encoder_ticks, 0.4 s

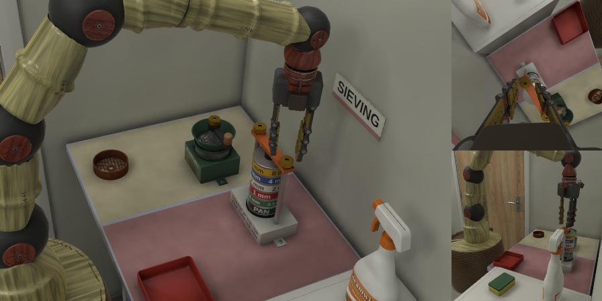R joints 4 7 21 83 0 69 119, 601 -39 265, 0 0 -100, -83 55 1, 40. Torso joints 122. Camera -75 -809 1088, 43 64 -64, 86 -51 7
2094,2125,2288,2993,2050,2835,3407,40,122

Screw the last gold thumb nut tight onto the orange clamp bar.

2047,2129,2284,2986,2047,2843,3287,40,122
